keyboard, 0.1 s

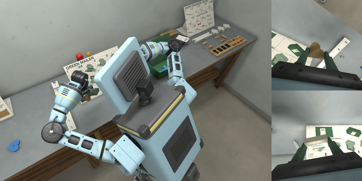R -74 880 884, -32 91 27, -65 -1 -76, 68. L -326 884 645, -9 99 8, -65 0 -76, 49. Base. Camera 1053, 0 78 62, 100 0 0

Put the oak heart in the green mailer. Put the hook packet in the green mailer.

R> x9 L> x10 B -1 -3 -0.1
